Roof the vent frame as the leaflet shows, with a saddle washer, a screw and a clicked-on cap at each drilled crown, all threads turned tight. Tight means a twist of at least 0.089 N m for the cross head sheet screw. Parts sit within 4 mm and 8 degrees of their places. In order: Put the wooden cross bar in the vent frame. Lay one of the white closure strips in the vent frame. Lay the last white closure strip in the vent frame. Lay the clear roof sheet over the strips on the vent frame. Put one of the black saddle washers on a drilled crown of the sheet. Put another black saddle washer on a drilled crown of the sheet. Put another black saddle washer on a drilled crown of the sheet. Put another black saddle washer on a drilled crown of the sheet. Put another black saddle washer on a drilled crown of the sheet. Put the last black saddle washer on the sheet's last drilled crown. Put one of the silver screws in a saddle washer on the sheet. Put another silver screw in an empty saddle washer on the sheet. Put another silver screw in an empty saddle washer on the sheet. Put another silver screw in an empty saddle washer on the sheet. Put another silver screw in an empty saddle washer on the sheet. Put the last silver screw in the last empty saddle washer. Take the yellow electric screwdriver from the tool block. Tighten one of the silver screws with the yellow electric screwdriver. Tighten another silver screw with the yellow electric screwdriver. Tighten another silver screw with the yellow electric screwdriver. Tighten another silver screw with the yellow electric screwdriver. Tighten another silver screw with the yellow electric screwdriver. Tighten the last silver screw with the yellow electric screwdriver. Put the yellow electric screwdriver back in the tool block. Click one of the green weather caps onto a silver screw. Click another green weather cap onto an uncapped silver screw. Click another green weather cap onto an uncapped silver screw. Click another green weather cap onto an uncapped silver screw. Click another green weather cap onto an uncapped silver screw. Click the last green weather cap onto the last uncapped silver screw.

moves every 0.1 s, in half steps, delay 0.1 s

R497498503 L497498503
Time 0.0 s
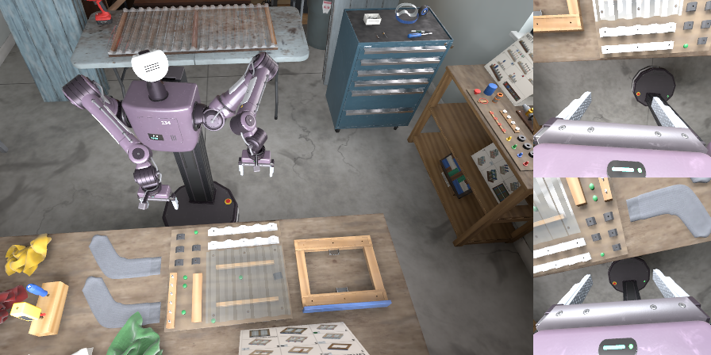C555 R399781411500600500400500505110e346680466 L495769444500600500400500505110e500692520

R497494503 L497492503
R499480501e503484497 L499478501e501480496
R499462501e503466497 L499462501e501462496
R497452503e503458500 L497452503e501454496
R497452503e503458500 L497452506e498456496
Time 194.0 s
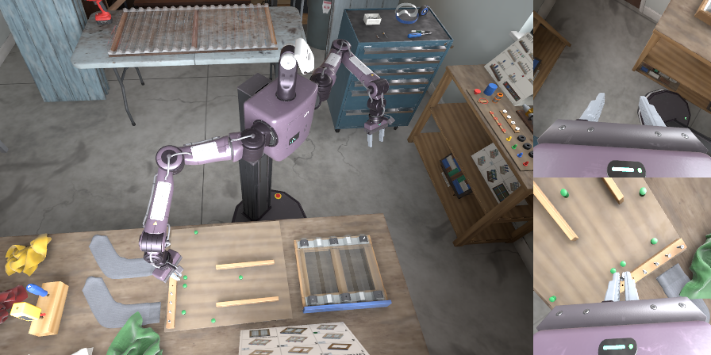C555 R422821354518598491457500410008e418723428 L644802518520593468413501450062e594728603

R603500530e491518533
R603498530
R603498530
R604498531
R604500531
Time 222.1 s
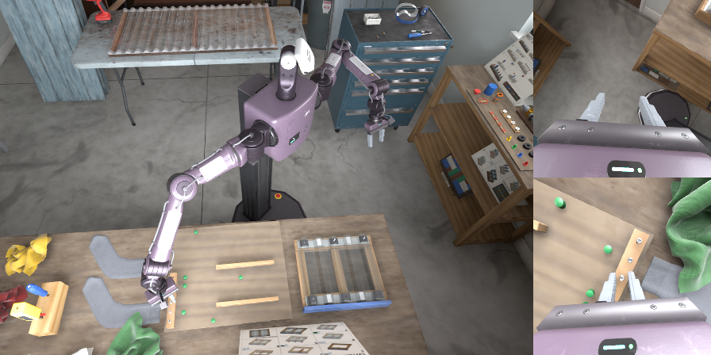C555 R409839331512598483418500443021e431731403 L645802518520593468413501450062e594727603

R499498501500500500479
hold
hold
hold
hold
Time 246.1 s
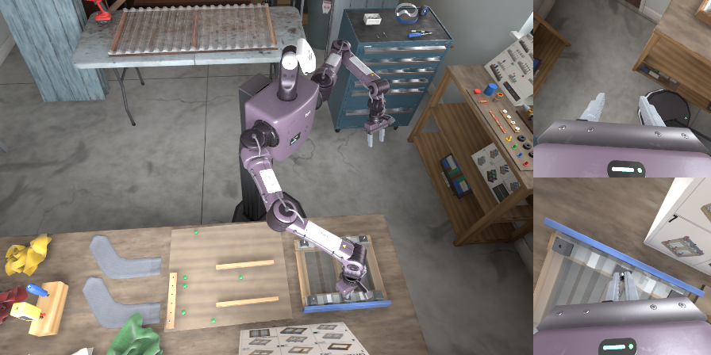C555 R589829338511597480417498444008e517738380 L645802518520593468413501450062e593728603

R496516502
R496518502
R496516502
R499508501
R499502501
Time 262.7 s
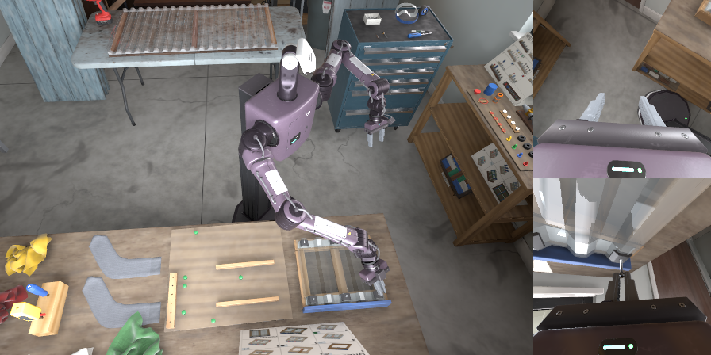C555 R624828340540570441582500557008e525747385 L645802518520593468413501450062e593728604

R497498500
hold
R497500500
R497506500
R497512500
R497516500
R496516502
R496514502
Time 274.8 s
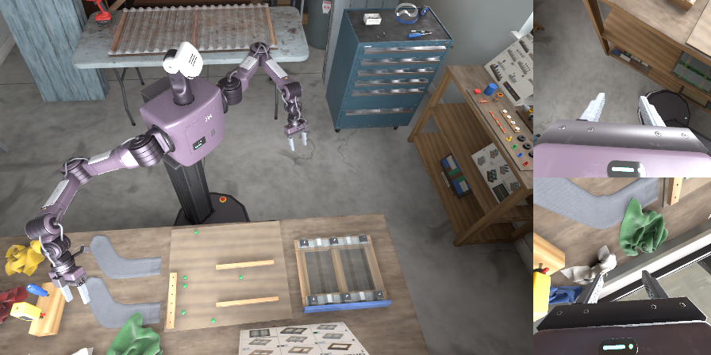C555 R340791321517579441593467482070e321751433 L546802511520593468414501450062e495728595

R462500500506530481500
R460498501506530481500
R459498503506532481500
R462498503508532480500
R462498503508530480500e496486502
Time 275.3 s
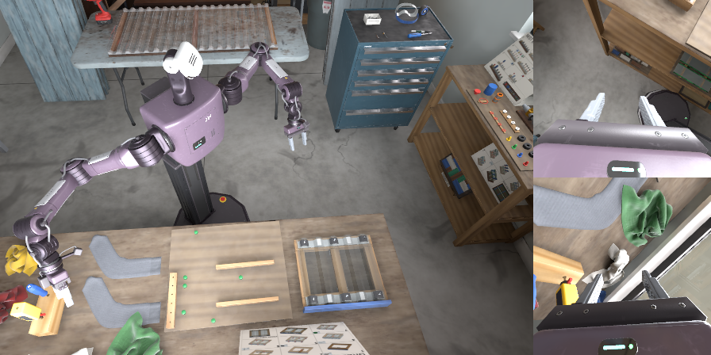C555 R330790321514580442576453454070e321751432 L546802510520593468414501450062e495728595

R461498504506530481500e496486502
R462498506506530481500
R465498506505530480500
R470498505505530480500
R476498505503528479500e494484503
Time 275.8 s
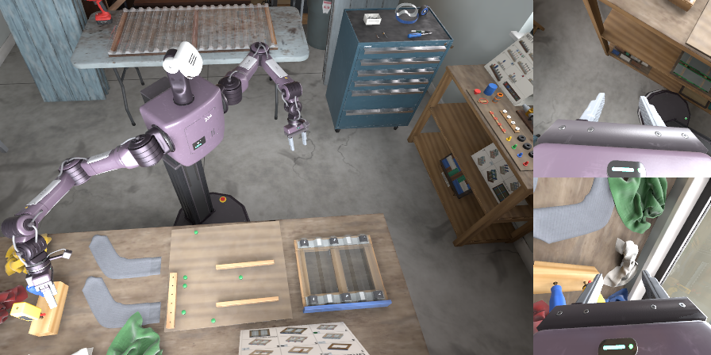C555 R319790321513581443549445433070e321749432 L546802511520593468414501450062e495728595

R480498504503528479500
R480498504502530480500
R480498504502530480500
R479498505503530479500
R480498506502530477500
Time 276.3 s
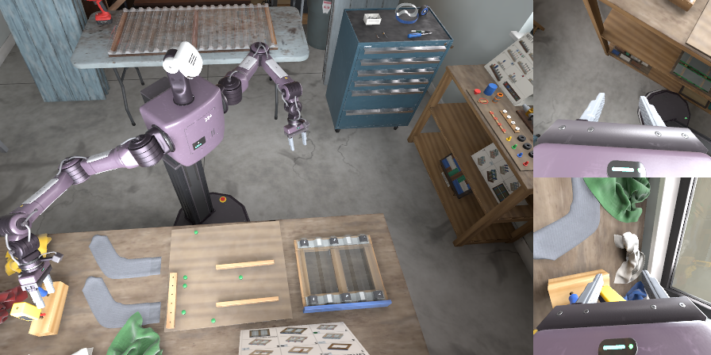C555 R313790322513580442513440421070e321749432 L546802511520593468414501450062e495728595

R480498506502530477500
R480498506503530479500
R480498504503530479500
R479498505502530477500e497492506
R480498506502528477500
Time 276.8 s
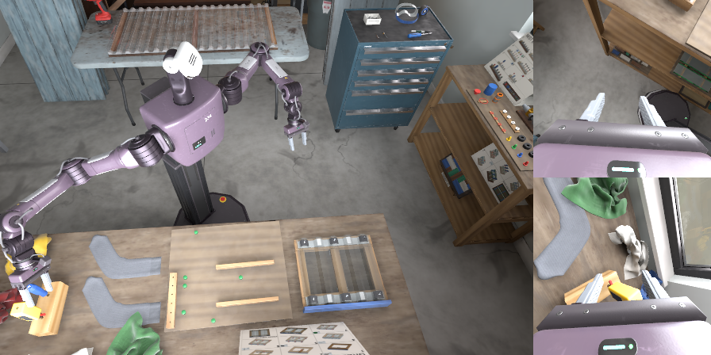C555 R308790323513579440481443420070e321750432 L546802511520593468414501450062e495728595

R479498508503528479500
R480498506503530479500
R480498506503530479500
R480498506503530479500
R480498506502530480500
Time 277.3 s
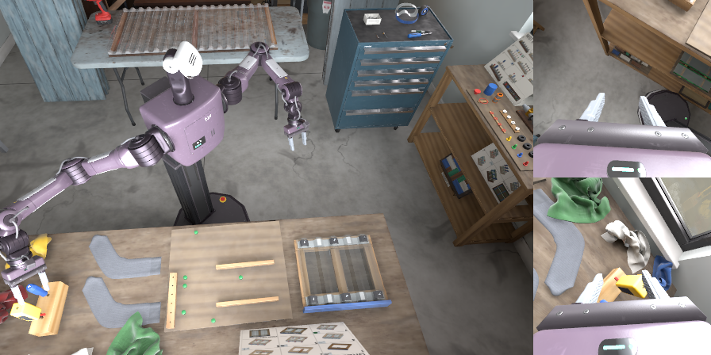C555 R302790325513578439445454430070e321750432 L546802511520593468414501450062e495728595

R480498506501530479500
R479498508502530477500
R481498509503528479500
R482498508503528479500
R480498506503530479500e497494503
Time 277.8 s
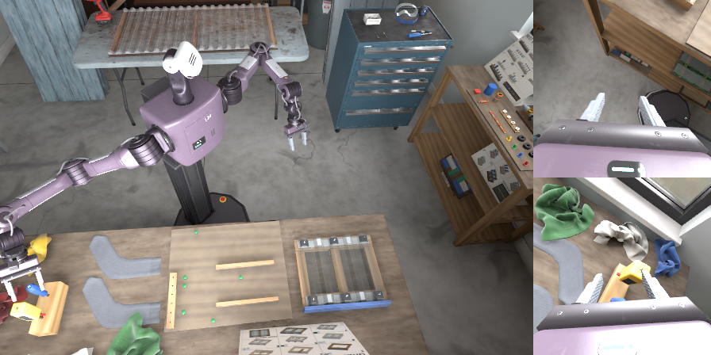C555 R297790326511577437422468446070e322752432 L546802511520593468414501450062e495728595

R480498506503530479500e496490504
R481498509503530479500e500500500
R481496509502530477500e503506497
R481498509502528477500
R482498508502526480500
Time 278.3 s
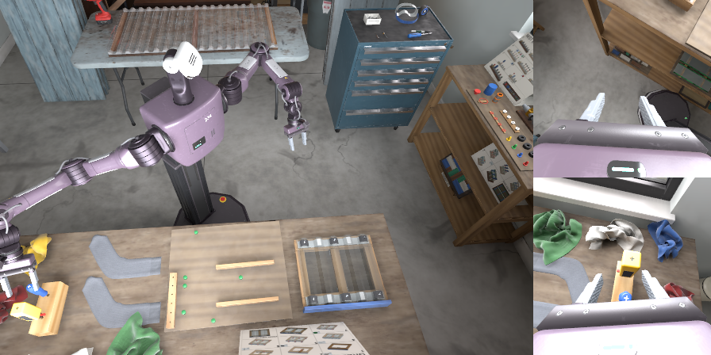C555 R291789328510577437405488471070e321752432 L546802511520593468414501450062e495728595

R485498508502522486500
R492498506503514491500
hold
hold
hold
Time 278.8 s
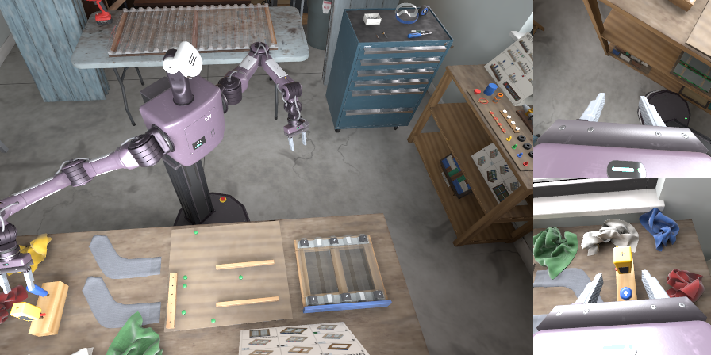C555 R288789329508577437401500487070e322752432 L546802511520593468414501450062e495728595

hold
hold
R501500501
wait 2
R501498501
hold
R501500501
R501508493
R499518483497500500500
R500532470
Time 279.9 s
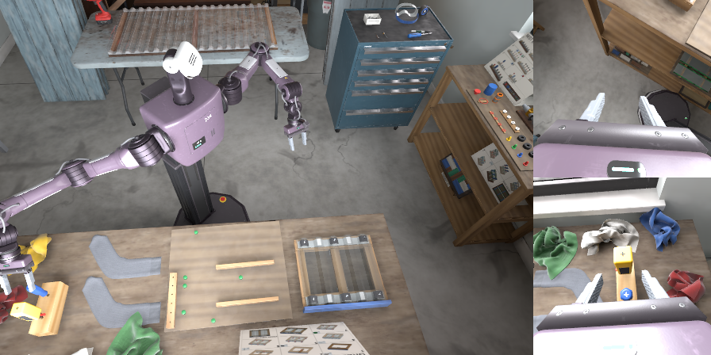C555 R288791328508577437401500487070e322752431 L546802511520593468414501450062e495728595

R501544460
R503546456500502500500
R504546460
R506544462
R506542464
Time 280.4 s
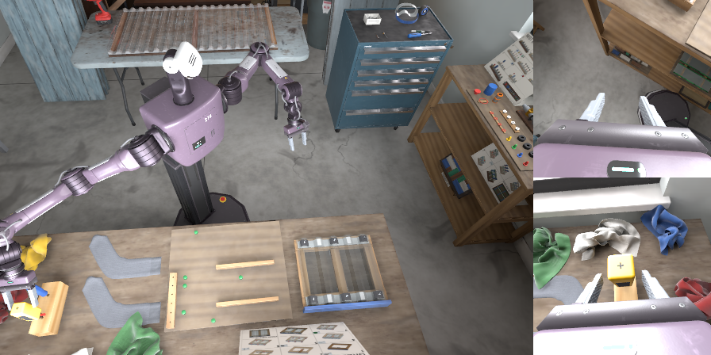C555 R289803317508576436401500488070e324754423 L546802510520593468414501450062e495728595

R505534472
R502524483
R501510493
hold
hold
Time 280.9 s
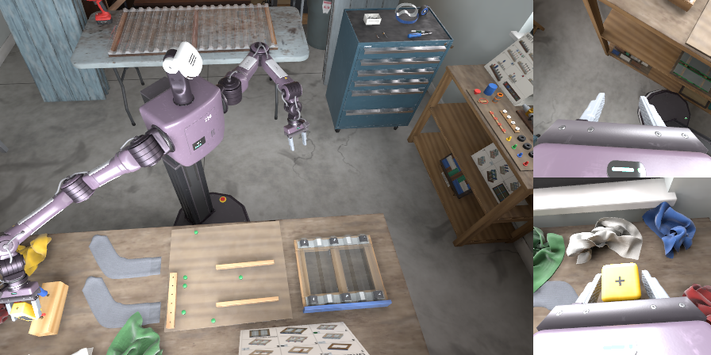C555 R290810311508576436401500488070e326754416 L546802510520593468414501450062e495728595

R500498503500500500460
R500498503500500500460
R501498501500500500460
R500498503500500500460
R500498503500500500460
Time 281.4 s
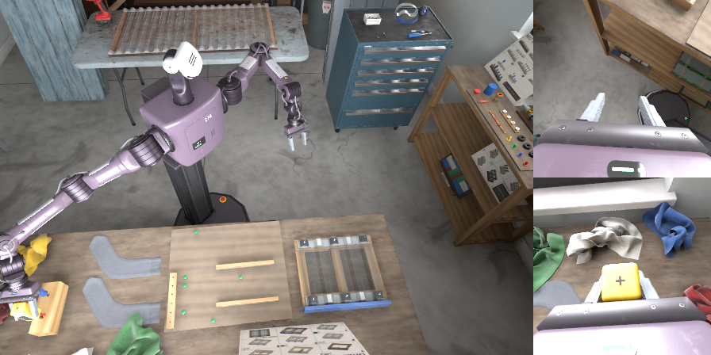C555 R290810311508576436401500488042e326754416 L546802510520593468414501450062e495728595

R500498503500500500490
R500498503500500500490
R500498503500500500490
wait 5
R501486501
R501470501
R501450501
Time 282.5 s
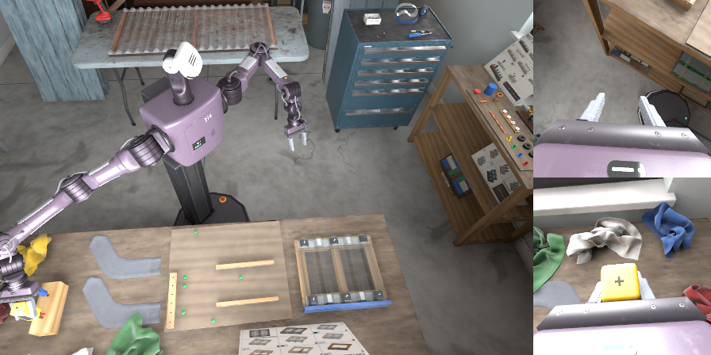C555 R289809311508577436401500488042e326754416 L546802510520593469414501450062e495728595

R503438503
R502434504
R503436503
R514438499500498500500
R534438496500494500500
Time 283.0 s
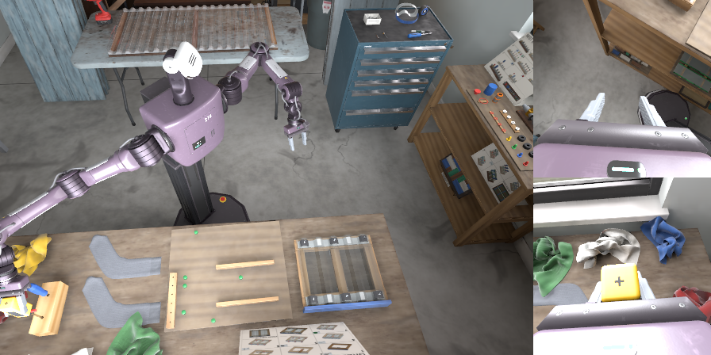C555 R290794311508576436401500488042e324749417 L546802510520593468414501449062e495728595

R566450490500490500500
R594464487500486500500
R607472485500482500500e502506504
R608474486499482499500e495488506
R607474488499482499500e494484503
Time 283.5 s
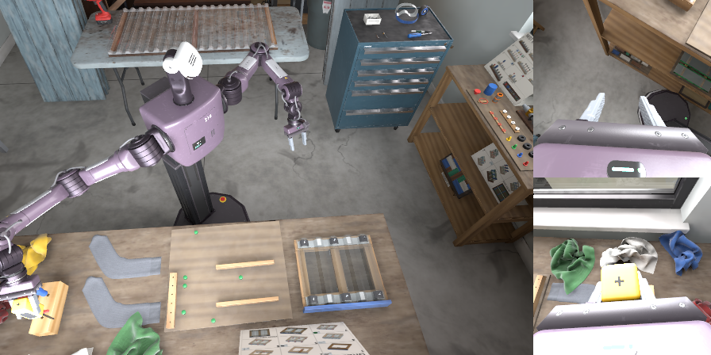C555 R312783307515576437403500476042e324748418 L546802510520593469414501449062e495728595

R607474488500482500500e497480494
R608478486500482500500e501484484
R610480485500482500500
R608484486499484499500
R610486487499482499500
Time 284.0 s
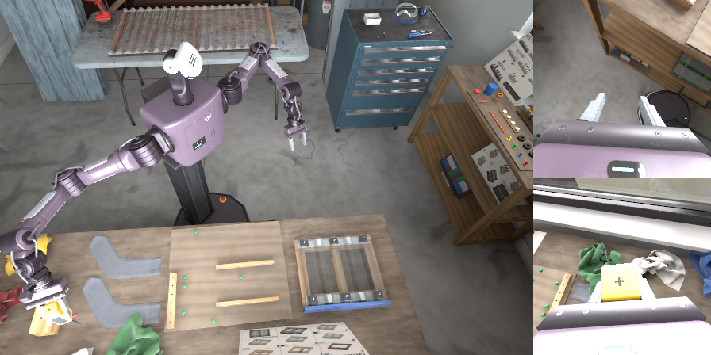C555 R342778303525576441408500460042e323744415 L546802510520593469414501450062e495728595

R610490487500482500500
R607494488500482500500e517494461
R607500488500482500500e520498461
R607504488499484499500
R607508488500484497500
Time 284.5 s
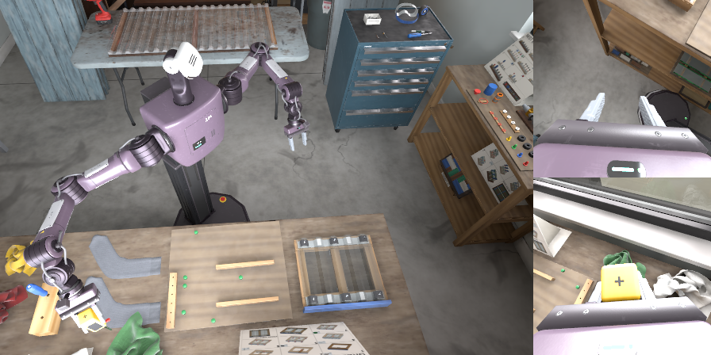C555 R372778298535576446416500446042e328742405 L546802510520593469414501450062e495728595

R607510488500482500500
R606516489500482500500
R606518489500484500500
R603520489500484500500
R604518488499482499500
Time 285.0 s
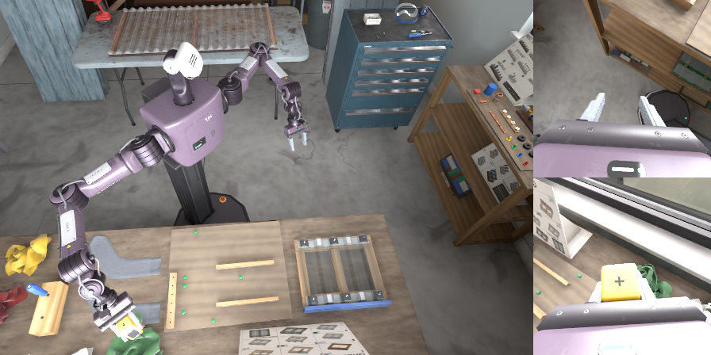C555 R402783294543577452426500433042e335736393 L546802510520593469414501450062e495728595

R596518488499484499500
R586514490500486500500
R562508495500490500500
R538504497499494499500
R514498499
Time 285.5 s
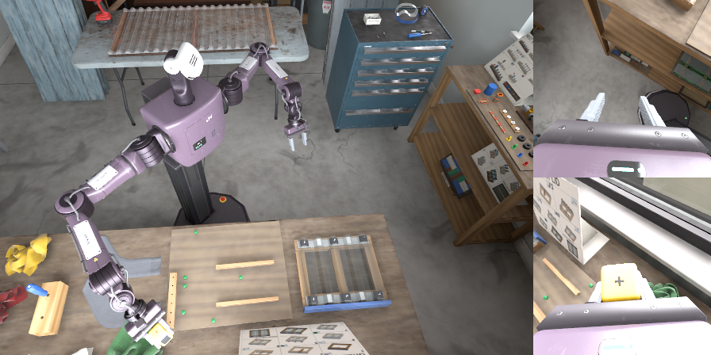C555 R425788290550576459435501424042e347728381 L546802510520593469414501450062e495728596

hold
hold
R499496504
B500501500
R500496503 B504506498
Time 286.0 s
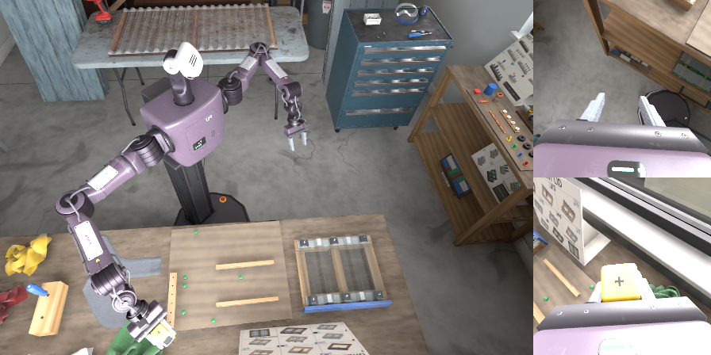C555 R426788290550576458435501424042e348728381 L546802510520593468414501450062e495728596

B510516494
B518527489
B524537485
B529545482
B532550480
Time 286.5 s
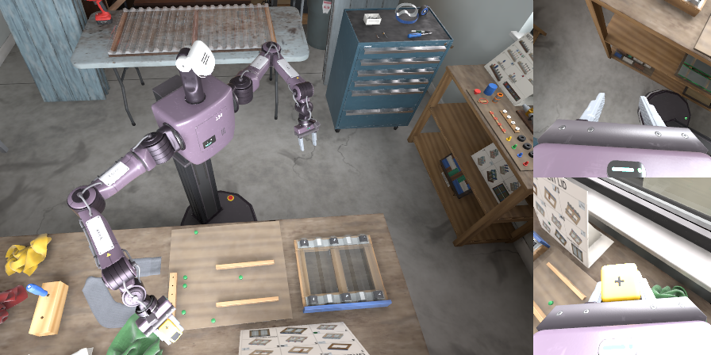C555 R433788294548576457433501426042e357728386 L562802510519593468412502453062e510728597

B534552480
B533551480
B530547481
B526541483
R494496503500500500500 B521533487
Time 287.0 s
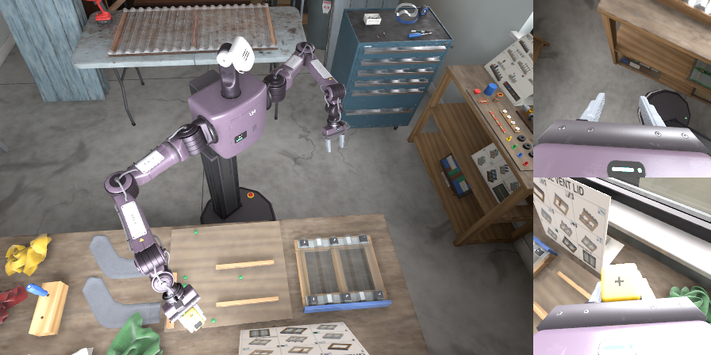C555 R450788303545576453427500431042e380728400 L594802508516593466409501460062e549728598

B515523491
B508511496
B504506498
R490500499 B505512496
B510524491
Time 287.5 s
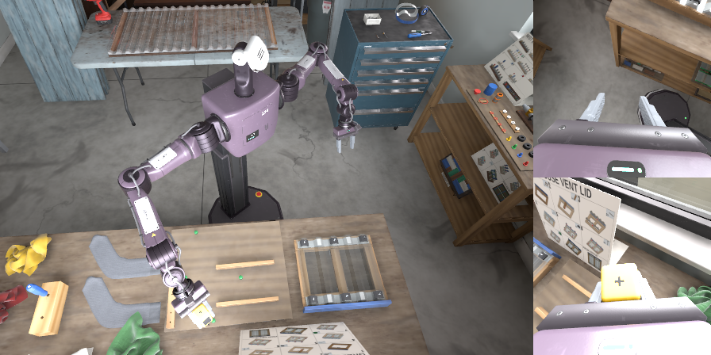C555 R455788305544576452426500433042e390728405 L604802507515593466408501462062e565728598

B517536488
B522545485
B525552483
B526555481
B526555481
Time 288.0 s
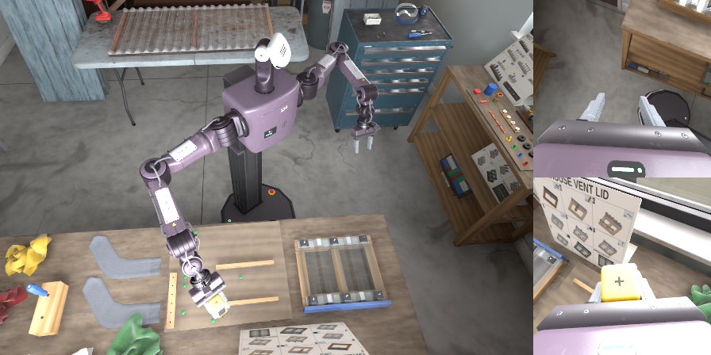C555 R470788313541576450422500437042e406728415 L630802507513593465406501467062e591728599

B525552482
B523547484
B519539487
B514530490
B508519493
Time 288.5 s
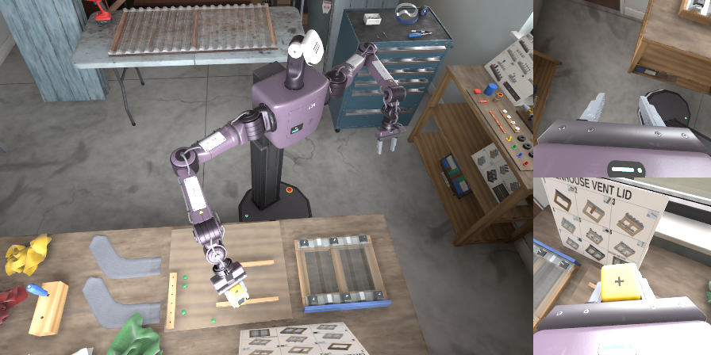C555 R486788322537576447418500442042e432728429 L658802504511593464404501473062e629728600

B504508497
B503508497
B505518494
B509531489
B514543486
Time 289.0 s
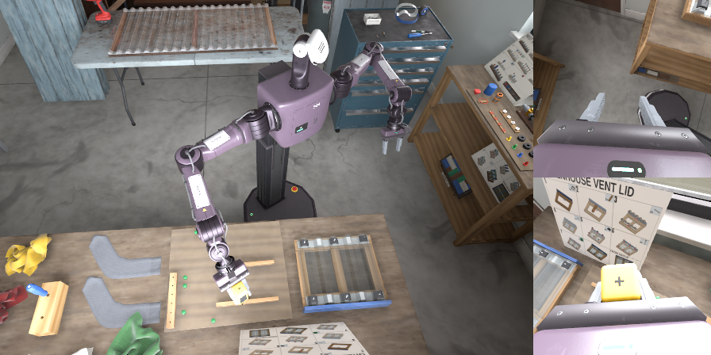C555 R486789324537576447417501444042e436728432 L662801503511593464403502475062e635728600

B517552483
B518557481
B519559480
B519558480
B517553481
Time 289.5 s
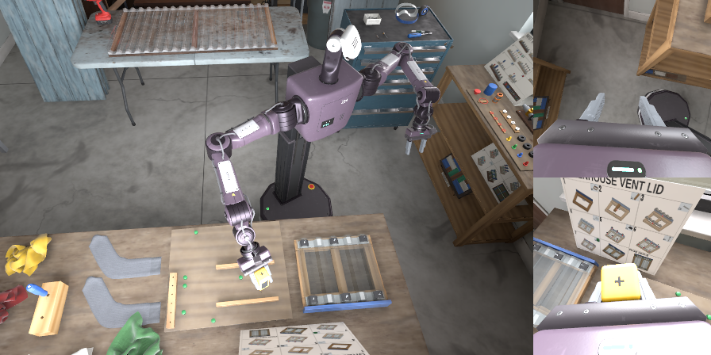C555 R505788337533576444414500450042e459728446 L693802503508593464402501481062e669728601

B515546484
B512538487
B509527491
B504514495
hold
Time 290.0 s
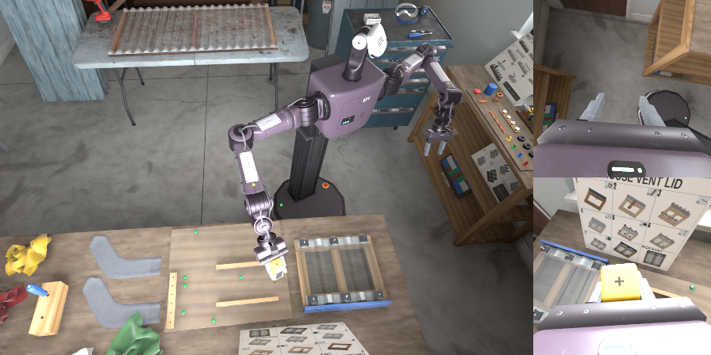C555 R518788344529576442411500454042e478728457 L713802501506593463401501487062e697728600

hold
hold
hold
hold
hold
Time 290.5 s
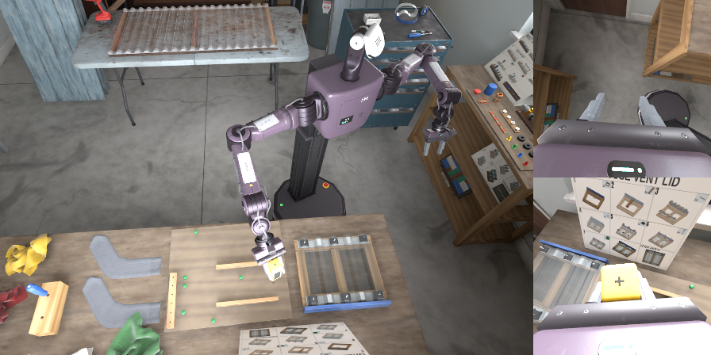C555 R516789344530576443411500454042e479728457 L712802501506593463401501487062e697728599

hold
hold
hold
hold
R511496500
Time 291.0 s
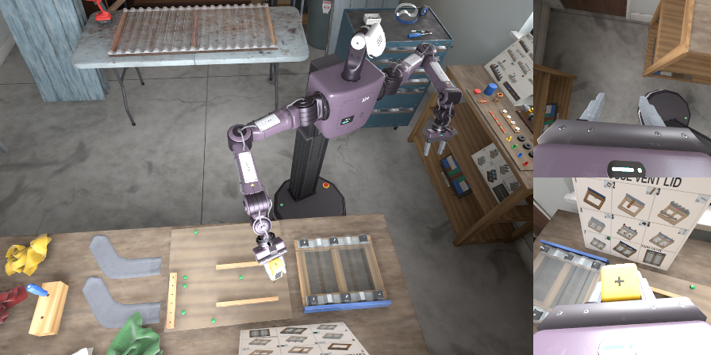C555 R516788344530576443411500454042e479728457 L712802501506593463401501487062e698728600

R525496496500498500500
R545496490500496500500
R563498482500494500500
R580498479500492500500
R588498475499492501500
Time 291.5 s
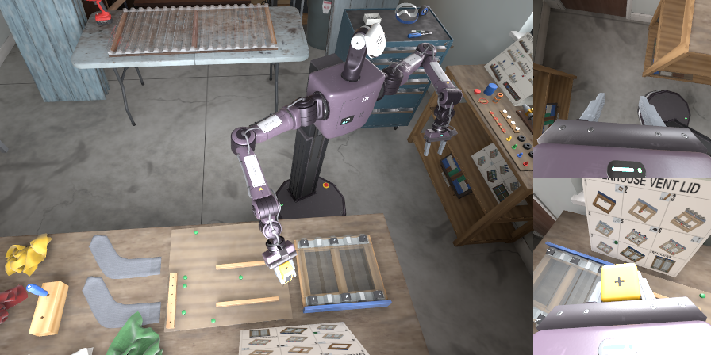C555 R528789340532576444413501451042e482726452 L712802501506593463401501487062e698728599

R591496475499492501500
R590496474500492500500
R581496477500492500500
R570498480500494500500
R549496488500496500500e537488472
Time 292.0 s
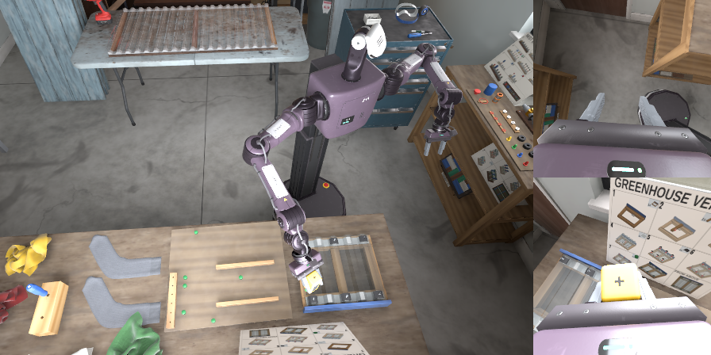C555 R553789332536577447417500444042e497723437 L712802501506593463401501487062e697728600

R530496495500496500500
R511494500
hold
hold
hold
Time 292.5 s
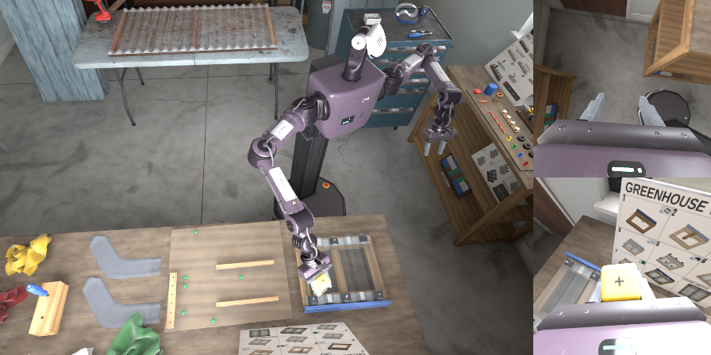C555 R557789331537577447418500443042e500722435 L712802501506593463401501487062e697728600

hold
hold
hold
R499494504
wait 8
R500504503
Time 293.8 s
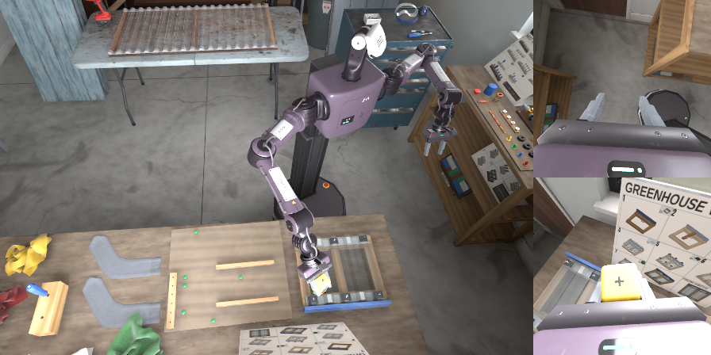C555 R557789331537577447418500443042e500722435 L712802501506593463401501487062e697728600

R500512503
R502516504
R502516504
R500516503
R499512501
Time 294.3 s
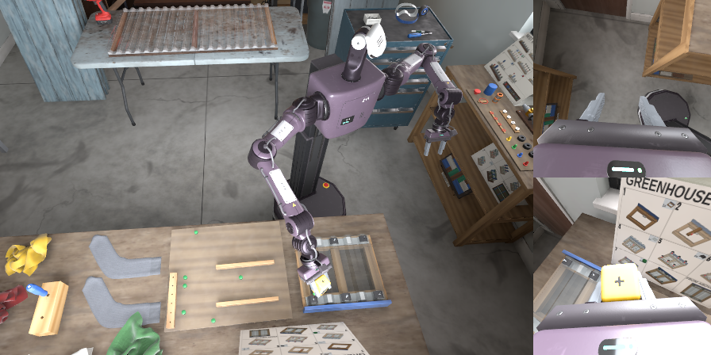C555 R557794331537577448418500443042e500723435 L712802501506593463401501487062e697728600

R499512504
R499512504
hold
R499514501
hold
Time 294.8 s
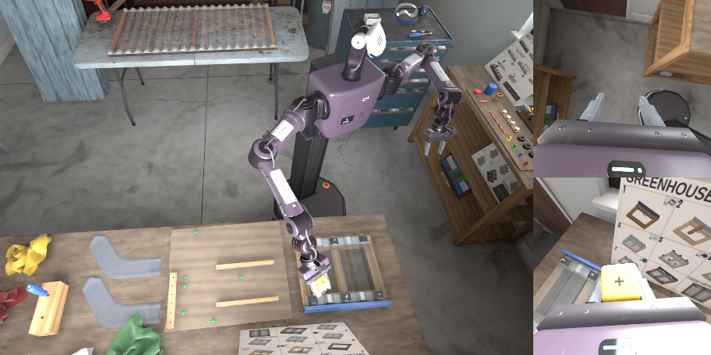C555 R558795331537577447418500443042e501724434 L712802502506593463401501487062e698728599

R499516501
hold
hold
R497516503
hold
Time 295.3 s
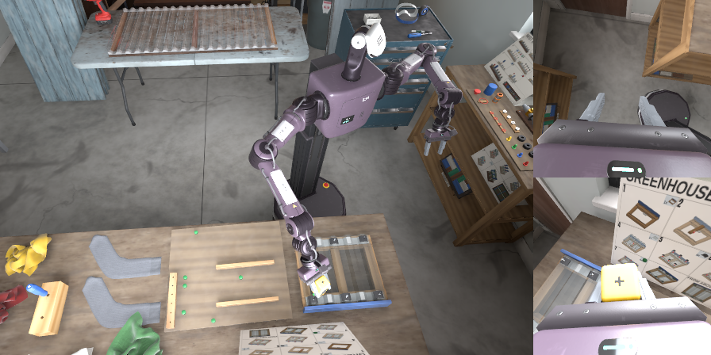C555 R558795331536577447418500443042e501724434 L712802502506593463401501487062e698728599

hold
hold
R497514503
R497514503
hold
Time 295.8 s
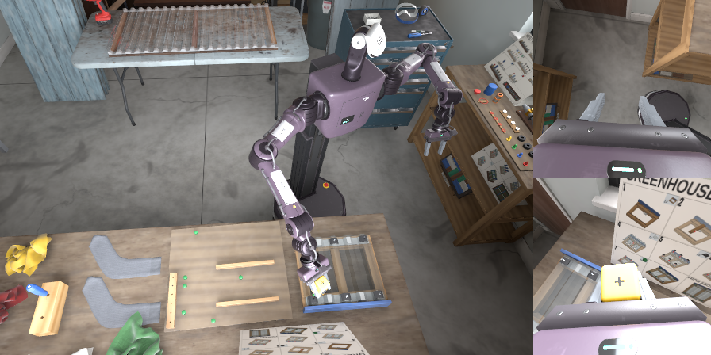C555 R558796331537577447418500443042e501724434 L712802501506593463401501487062e698728599

R497514503
hold
hold
hold
R500512503
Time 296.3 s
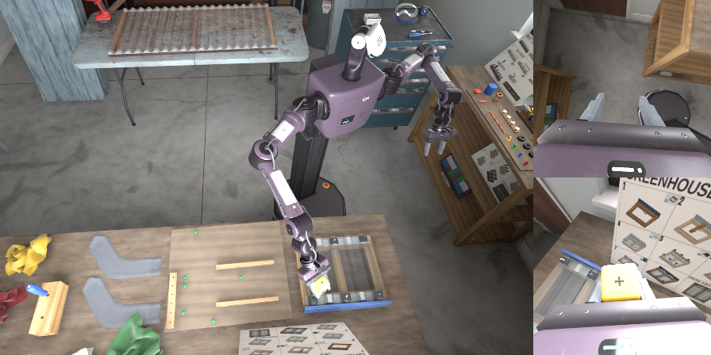C555 R557796331537577447418500443042e501724434 L712802501506593463401501487062e698728599

R499512504
R497512503
R497512503
hold
hold
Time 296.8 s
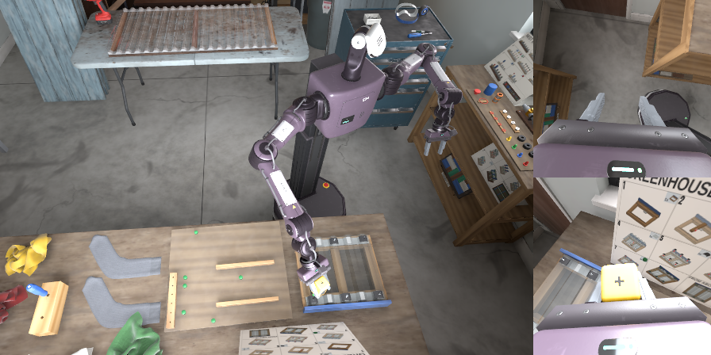C555 R557797331537577447418500443042e501724434 L712802501506593463401501487062e698728599

R499512501
hold
R499512504
hold
hold
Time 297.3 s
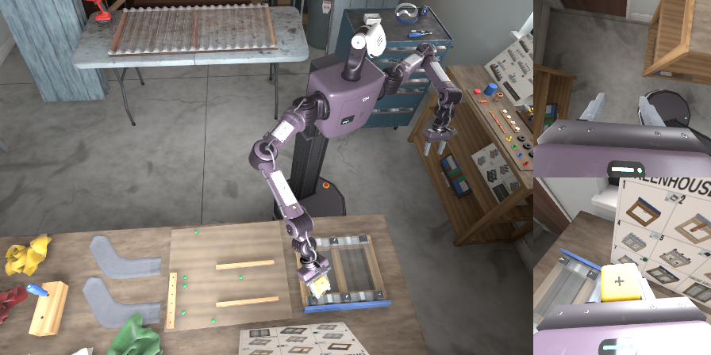C555 R558797331536577447418500443042e501724434 L712802501506593463401501487062e698728599

R497512503
hold
R499512504
hold
hold
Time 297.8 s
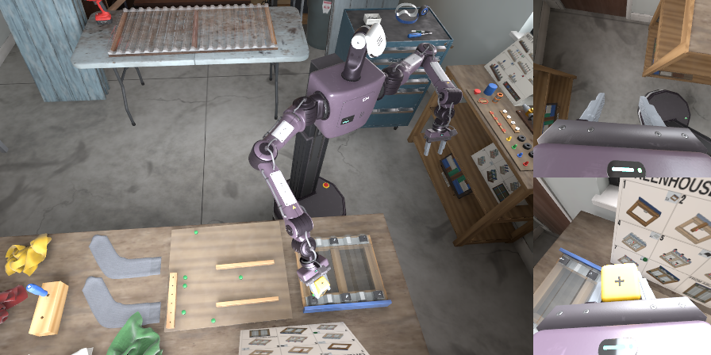C555 R557797331537577447418500443042e501725434 L712802501506593463401501487062e698728599

hold
hold
R497512503
hold
hold
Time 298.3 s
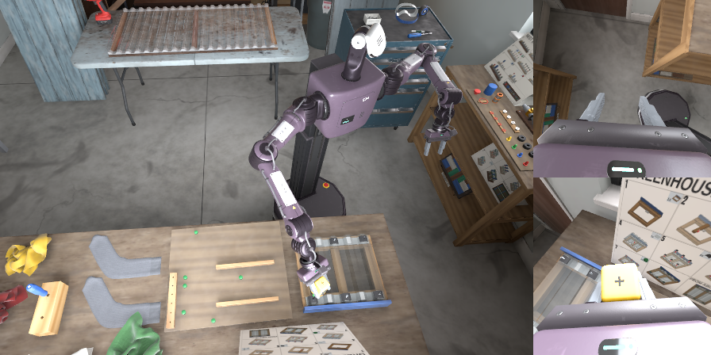C555 R558798331538577448419500441042e501725434 L712802501506593463401501487062e698728599

hold
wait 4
R497508503
R497502503
R499500504501498499500
R499496504500492500500
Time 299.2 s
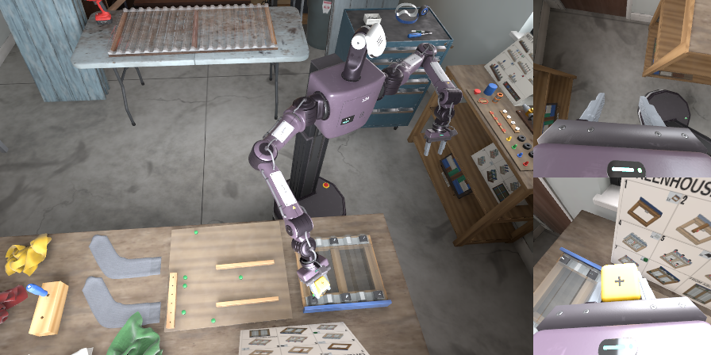C555 R558798331538577448419500441042e501725434 L712802501506593463401501487062e698728599

R499492504499492499500
R499488504500494500500
R500482503
R502476504
R506468503
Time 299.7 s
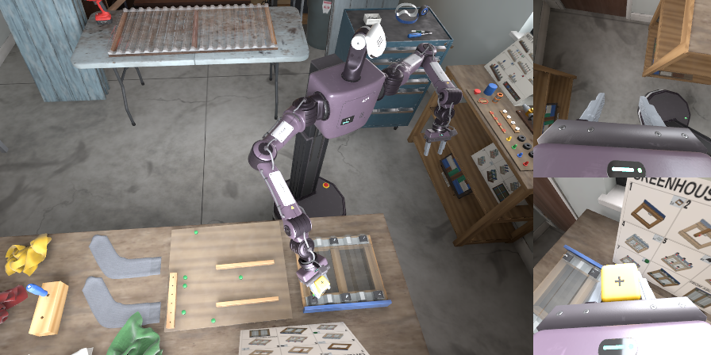C555 R558796331540577450422500437042e500724434 L712802501506593463401501487062e697728600

R516462504
R548472507499502499500e519488488
R578488510499506499500e533490479
R595496509499506499500e544496473
R598500509500506500500e550498473
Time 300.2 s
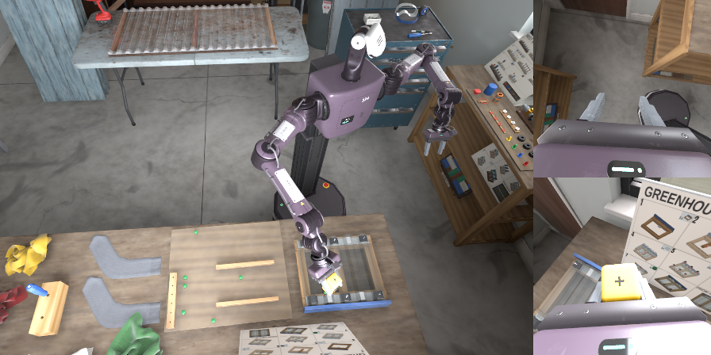C555 R570790332539576448420500440042e503721433 L712802501506593463401501487062e697728600

R590498509499506499500e553496473
R577496511499504499500
R553496508
R530496506500502500500
R513496504
